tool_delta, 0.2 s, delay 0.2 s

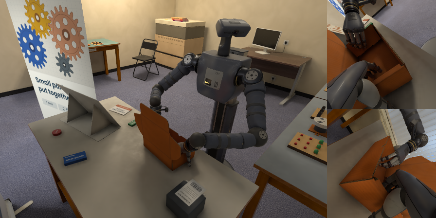R -21 715 922, -32 86 -39, 63 -11 -77, 48, tips 16 -8 124, 21 56 125, 4 54 125, -13 55 121, -28 56 110. L 122 741 776, 5 100 0, 65 -3 -76, 92, tips 15 5 125, 21 -97 125, 3 -107 124, -12 -95 122, -28 -95 107. Base. Camera 1559, 1 49 87, 100 -3 0

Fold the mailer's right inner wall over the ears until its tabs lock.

R497491518501480499491t500512501i499497499m501496499r500494500l500496500 L502503509496502500497t500500500i500500500m501506502r500500500l500500499 B500500500
